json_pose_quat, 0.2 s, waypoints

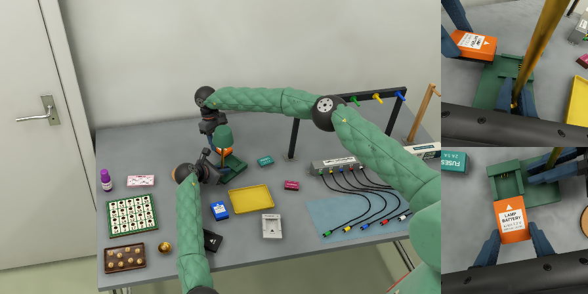R 1004 -309 63, -34 1 -94, 1 100 0, 47. L 910 -251 29, -10 -88 -46, -99 11 0, 11. Camera 90 667 1341, 49 -53 -70, -72 -69 2
{"right": {"position": [1.004, -0.309, 0.063], "rotation": [0.174, -0.006, -0.985, -0.002], "gripper": 0.047}, "left": {"position": [0.910, -0.251, 0.029], "rotation": [0.389, 0.568, -0.637, 0.348], "gripper": 0.011}}

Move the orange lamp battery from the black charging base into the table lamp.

{"right": {"position": [1.003, -0.307, 0.049], "rotation": [0.175, -0.007, -0.984, -0.002], "gripper": 0.037}, "left": {"position": [0.910, -0.250, 0.024], "rotation": [0.384, 0.571, -0.639, 0.343], "gripper": 0.000}}
